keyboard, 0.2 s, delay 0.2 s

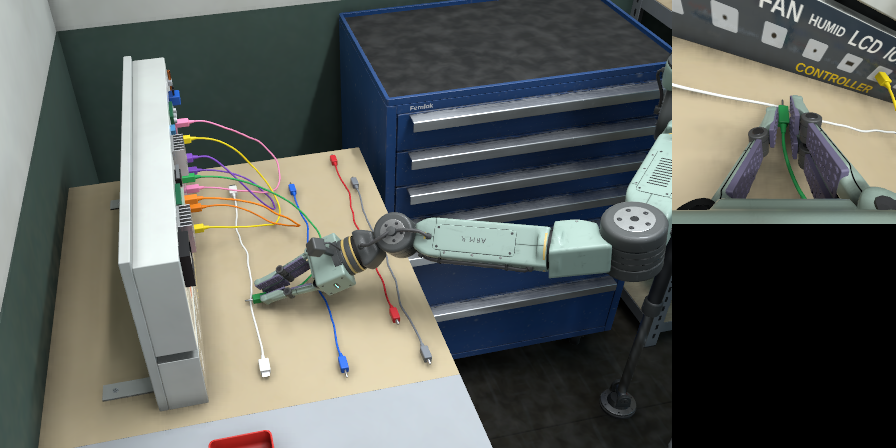R -139 890 939, -90 44 -5, -21 -32 92, 12. Base. Camera 914, -2 62 78, 100 3 0

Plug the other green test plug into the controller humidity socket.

> a4 r24 w15 k2 e1 x12
